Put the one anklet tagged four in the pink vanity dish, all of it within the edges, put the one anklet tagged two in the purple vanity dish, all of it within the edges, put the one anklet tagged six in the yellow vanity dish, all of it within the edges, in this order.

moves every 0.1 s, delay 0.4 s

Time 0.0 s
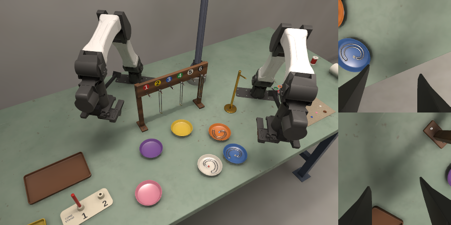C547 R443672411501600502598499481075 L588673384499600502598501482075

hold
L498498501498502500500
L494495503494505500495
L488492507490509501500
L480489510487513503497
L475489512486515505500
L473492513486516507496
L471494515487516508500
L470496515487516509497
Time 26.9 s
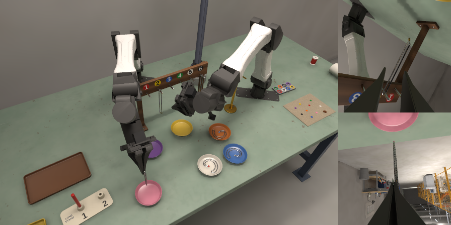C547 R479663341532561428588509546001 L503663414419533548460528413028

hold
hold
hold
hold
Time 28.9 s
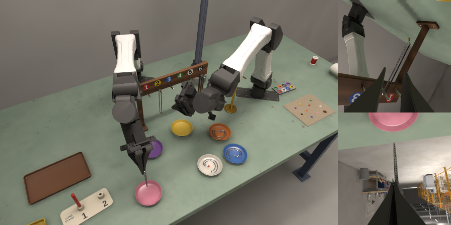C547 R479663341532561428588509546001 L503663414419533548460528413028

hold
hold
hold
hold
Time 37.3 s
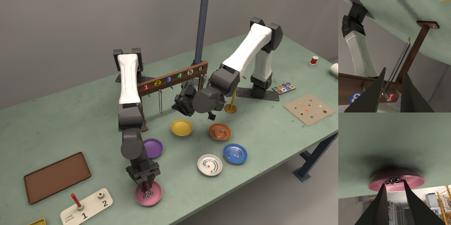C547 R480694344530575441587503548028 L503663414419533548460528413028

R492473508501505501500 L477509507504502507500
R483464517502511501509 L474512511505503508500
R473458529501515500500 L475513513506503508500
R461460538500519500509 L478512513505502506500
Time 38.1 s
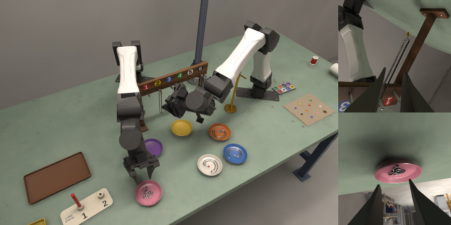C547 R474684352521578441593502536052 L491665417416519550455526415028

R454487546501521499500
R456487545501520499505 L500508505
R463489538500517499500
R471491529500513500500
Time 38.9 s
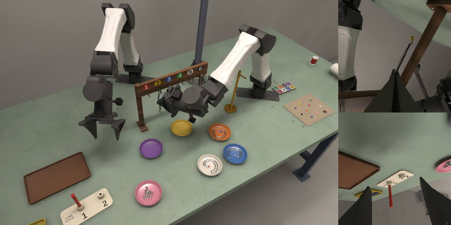C547 R440673385491580441599501485075 L487664419415515551453525415001

hold
hold
hold
hold
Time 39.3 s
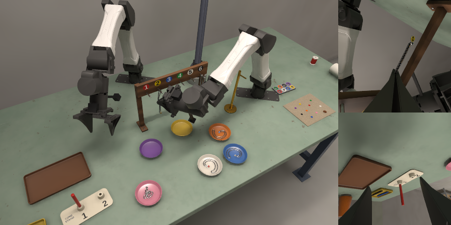C547 R438672386490581442599501483075 L487664419415515551453525415001

hold
hold
hold
hold
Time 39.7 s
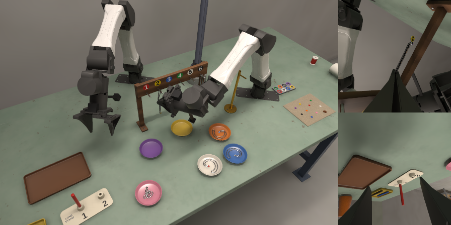C547 R438672386489581442599501483075 L487664419415515551453525415001

hold
hold
hold
hold
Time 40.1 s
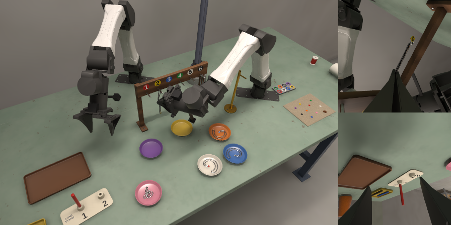C547 R438672386489581442599501483075 L487664419415515551453525415001

L504501495
L508493486
L512486478499498497500
L515480471496495496500
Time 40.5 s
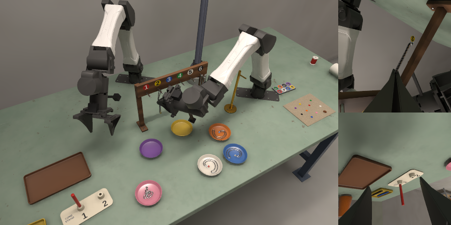C547 R438672386489581442599501483075 L487664419415515551453525415001

L516476468494492494500
L516471466492490493500
L513470465489489494500
L510472465486488494500
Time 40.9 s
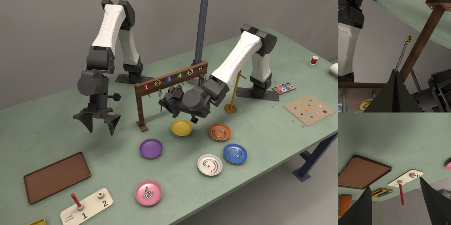C547 R438672386489581442599501483075 L491661412415519549456527414001

L500486469483489497500
L490502474480491499500
L483514478478492500500
L478522484477493499500
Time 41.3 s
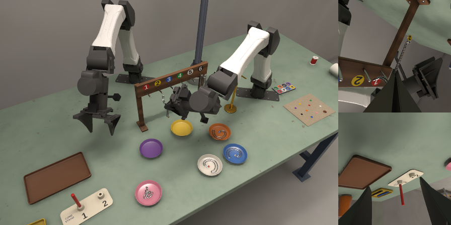C547 R438672386489581442599501483075 L496655401412531537469523408001

L476529490478494497500
L477533491479495496500
L478540490479495494500
L482547491481495492500
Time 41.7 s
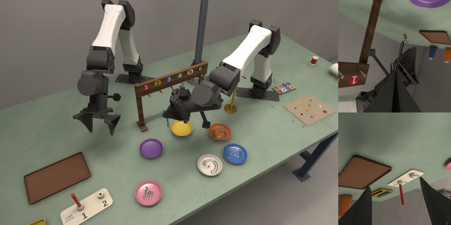C547 R438672386489581442599501483075 L491658391410540517481499402001

L487547494484496492500
L492541497488497493500
L496527499493498495500
L498515500
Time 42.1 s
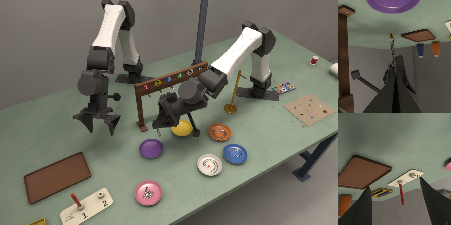C547 R438672386489581442599501483075 L483668387411546498487471405001

hold
hold
hold
hold
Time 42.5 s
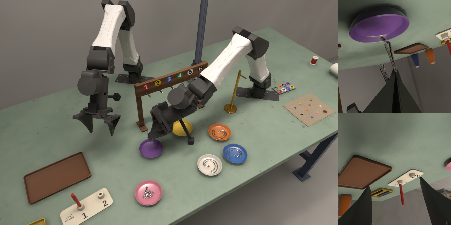C547 R438672386489581442599501483075 L480679386415551488489459409001

hold
hold
hold
hold
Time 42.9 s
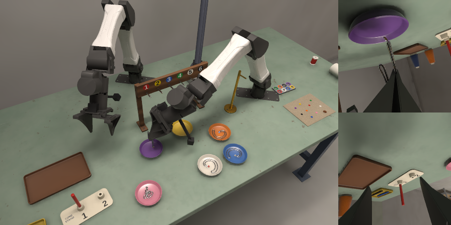C547 R438672386489581442599501483075 L480679386415551488489459409001

hold
hold
hold
hold
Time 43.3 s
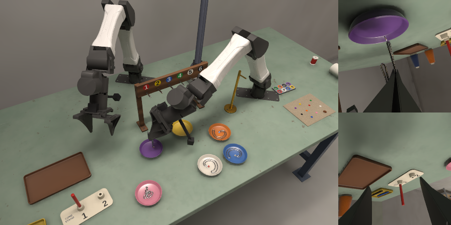C547 R438672386489581442599501483075 L480679386415551488489459409001

hold
hold
hold
hold
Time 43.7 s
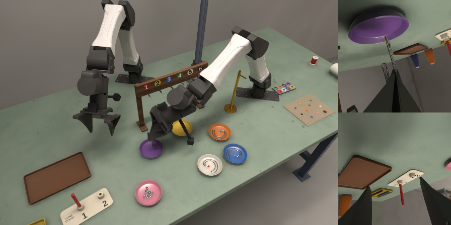C547 R438672386489581442599501483075 L480679386415551488489459409001

hold
hold
hold
hold
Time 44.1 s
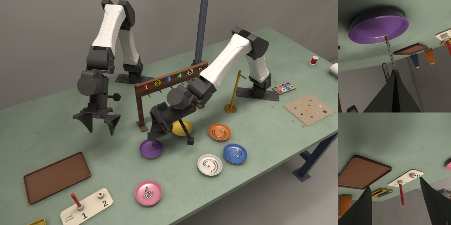C547 R438672386489581442599501483075 L480679386415551488489459409001

hold
hold
hold
hold
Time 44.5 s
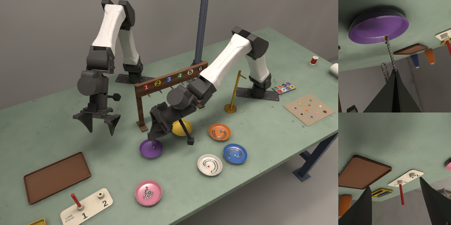C547 R438672386489581442599501483075 L480679386415551488489459409001

hold
hold
hold
hold
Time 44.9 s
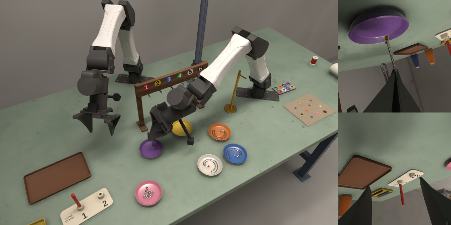C547 R438672386489581442599501483075 L480679386415551488489459409001

L499510501
L499516501499500497500
L499523501499500494500
L499529502500500493500
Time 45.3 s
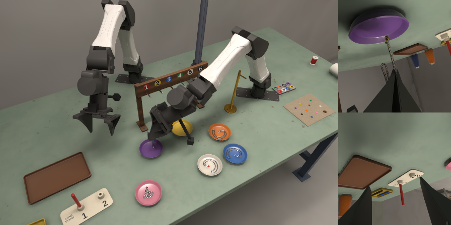C547 R438672386489581442599501483075 L480679386415551488489459409001

L499530501501500492500
L498524499500500494500
L497516498499500495521
L497509499
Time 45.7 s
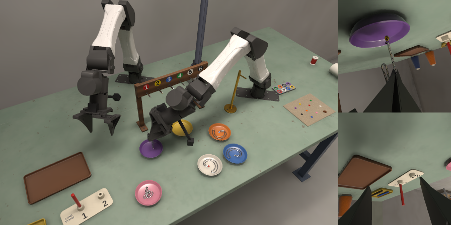C547 R438672386489581442599501483075 L480685386417555488487460410001

hold
hold
hold
hold
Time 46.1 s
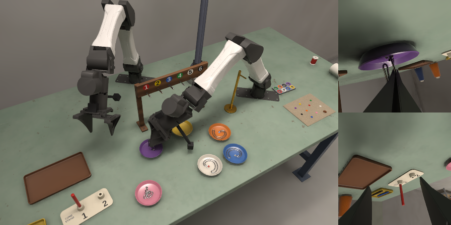C547 R438672386489581442599501483075 L480691386421560488484461409022

hold
hold
L498496500
L501487500
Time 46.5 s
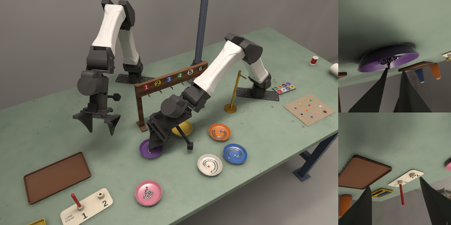C547 R438672386489581442599501483075 L480691386421560488484461409022

L511478502502502501500
L523468505503503502500
L536462511505505505500
L546465517506505506503
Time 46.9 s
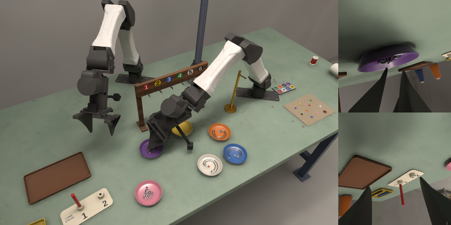C547 R438672386489581442599501483075 L480690386421560488484461409022

L551474525508506505500
L551482533509507504500
L551488537510507503500
L551490538510507503500
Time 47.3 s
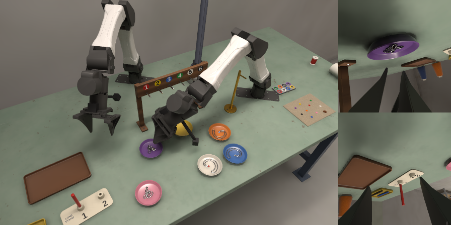C547 R438672386489581442599501483075 L489682389419559495481466408023

L550489537510507502500
L550488538510507502500
L549487539511508502500
L546488541511508502503
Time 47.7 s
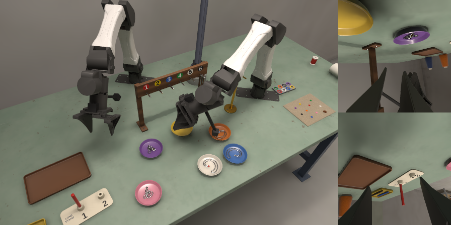C547 R438672386489581442599501483075 L511675401416553510475477406025

L542490544511508502500
L536491547511507501500
L524493541509506501500
L513494532507504501500
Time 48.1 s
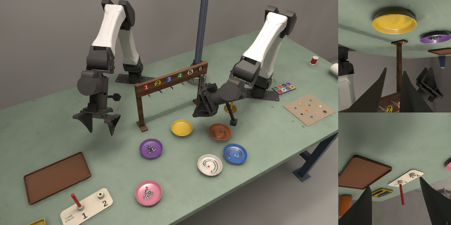C547 R438672386489581442599501483075 L527671413417550523467488406025

L506497520
hold
hold
hold
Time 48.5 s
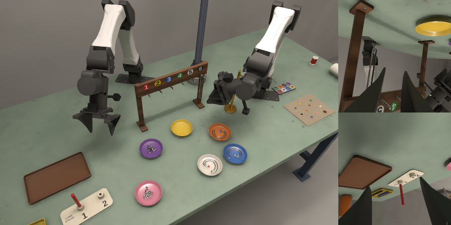C547 R438672386489581442599501483075 L539668428419546536458499409028

L496498509502502503500
L491497514503503506500
L484496518505503508500
L480495519505503510500
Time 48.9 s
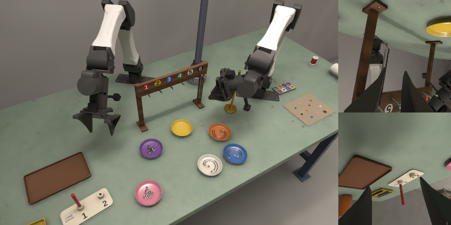C547 R438672386489581442599501483075 L540668431419545538458501409028

L478495518505504510500
L481495516504504509500
L486496512504503507500
L491498510503502505500
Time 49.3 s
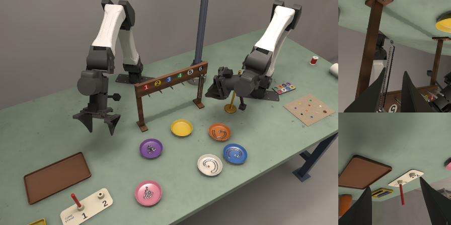C547 R438672386489581442599501483075 L535667436417536542455502411028

L496499507502502503472
hold
L500499504
hold
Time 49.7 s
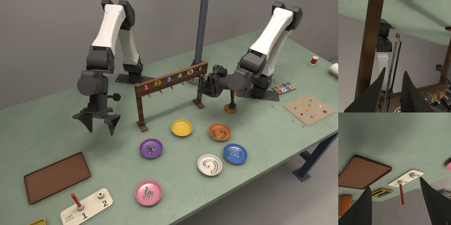C547 R438672386489581442599501483075 L529666440415527546453502412028

hold
hold
hold
hold
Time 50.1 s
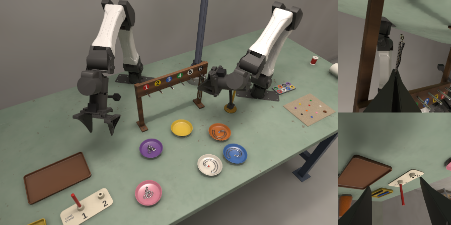C547 R438672386489581442599501483075 L528666440415526547452502412001

hold
hold
L501499502
L503495496
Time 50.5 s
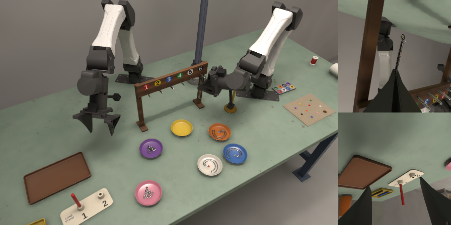C547 R438672386489581442599501483075 L528666440415526547452502412001

L506491488500500500500
L510484477499497498500
L513479471497495496500
L515474468496492494500
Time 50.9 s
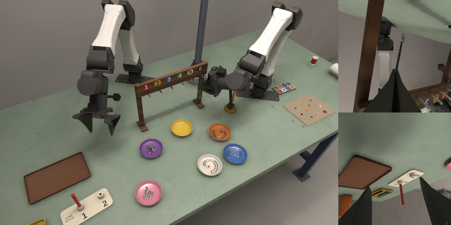C547 R438672386489581442599501483075 L529665440416526547452502413001

L516474466495490491500
L513477465495491489500
L505483465495494488500
L488500469495501487500
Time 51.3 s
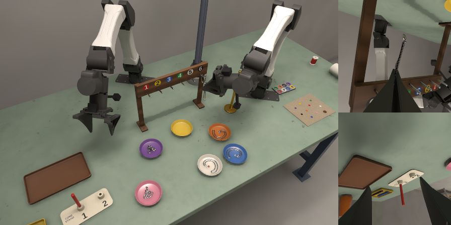C547 R438672386489581442599501483075 L534657429414533539459501409001

L473518475495508486500
L462533482494514486500
L458539488493516487500
L458545492493517487500
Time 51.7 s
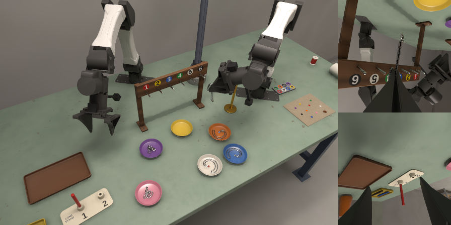C547 R438672386489581442599501483075 L533653417419548533463501407001

L462549494493516487500
L472547497493514489500
L483539499494511491500
L492525499496507494500
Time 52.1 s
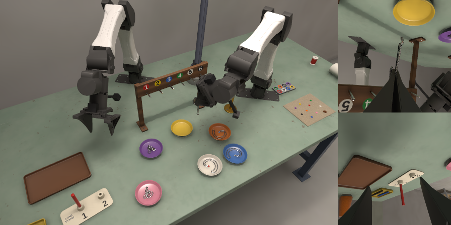C547 R438672386489581442599501483075 L517668412436564543445500417001

L496512499
hold
L499503500500501499500
hold
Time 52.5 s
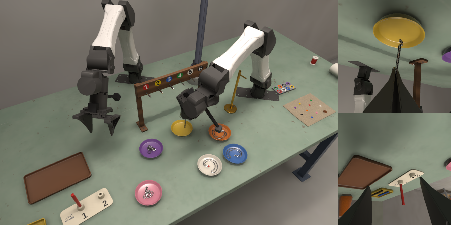C547 R438672386489581442599501483075 L512680412447572545435501424001

hold
hold
hold
hold
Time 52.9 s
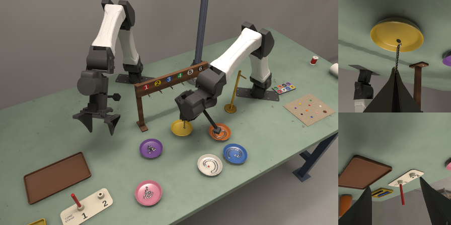C547 R438672386489581442599501483075 L511681412448572545435501424001

hold
hold
hold
hold
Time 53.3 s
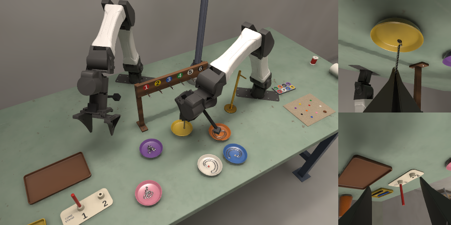C547 R438672386489581442599501483075 L511681412448572545435501424001

hold
L499508500
L499515501
L500523502500501500500
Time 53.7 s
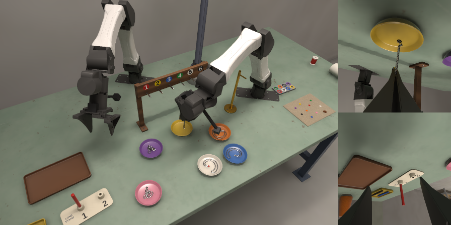C547 R438672386489581442599501483075 L511681412448572545435501424001

L501529504
L501530504
L500528502
L500522502
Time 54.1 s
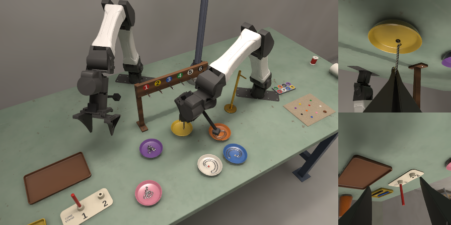C547 R438672386489581442599501483075 L511685412448572545435500424001

L500517502501501500526
L500512502
hold
hold
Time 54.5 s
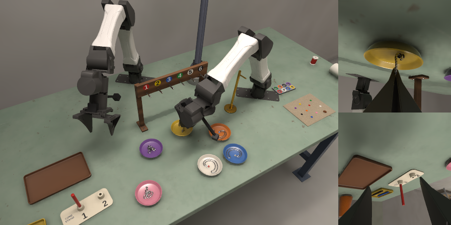C547 R438672386489581442599501483075 L511692412448572545435500424001

hold
hold
hold
L502498502
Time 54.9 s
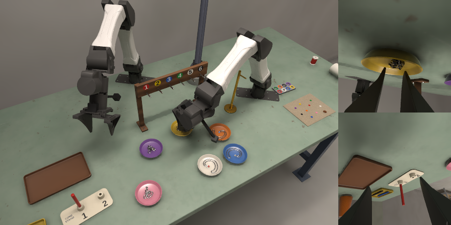C547 R438672386489581442599501483075 L511693412448572545435500424027

L503489501502500499516
L503478498
L503468490500501501526
L506464485
L509465485499500502511
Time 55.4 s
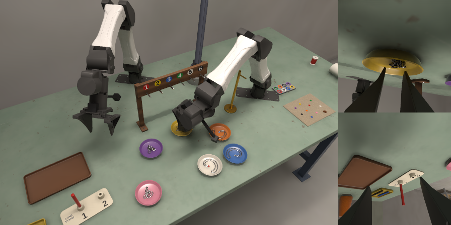C547 R438672386489581442599501483075 L512693412449572546435502424038

L509471491
L507476496
L504482498
hold
